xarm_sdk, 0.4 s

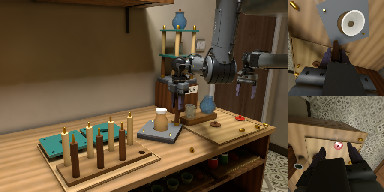R 301 -300 944, 0 0 -100, -95 -31 0, 72. L 367 150 935, 1 -1 -100, 99 13 1, 32. Base. Camera -466 886 1292, 81 -52 -27, -54 -84 1
right.set_servo_cartesian([300.7, -300.2, 943.5, -179.9, 0.1, -71.8])
right.set_gripper_position(650)
left.set_servo_cartesian([366.8, 150.4, 934.9, 179.5, 0.5, 97.6])
left.set_gripper_position(287)
base.move(0.0, 0.0, 0.0)

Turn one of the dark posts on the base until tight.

right.set_servo_cartesian([300.4, -300.0, 943.5, -179.9, 0.2, -72.0])
left.set_servo_cartesian([365.9, 150.5, 934.0, 179.8, 0.2, 150.2])
base.move(0.0, 0.2, 0.0)
